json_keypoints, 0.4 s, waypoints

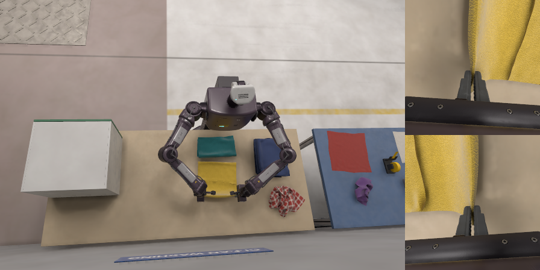R 530 -159 909, 5 14 -99, 100 -3 5, 5. L 540 94 909, 4 -14 -99, -100 3 -5, 5. Base. Camera 697 -346 2686, -32 12 -94, 5 99 10
{"right": {"points": [524.3, -175.5, 1028.0, 518.0, -158.6, 908.8, 542.5, -159.2, 909.9]}, "left": {"points": [535.3, 110.2, 1027.6, 528.1, 94.2, 908.2, 552.7, 93.5, 909.4]}, "base": [0.0, 0.0, 0.000]}

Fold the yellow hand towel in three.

{"right": {"points": [459.3, -172.9, 1056.3, 469.1, -156.0, 937.4, 491.5, -156.6, 941.3]}, "left": {"points": [470.3, 113.0, 1055.9, 479.4, 96.7, 936.8, 501.5, 96.2, 940.7]}, "base": [-0.1, -0.4, -0.001]}
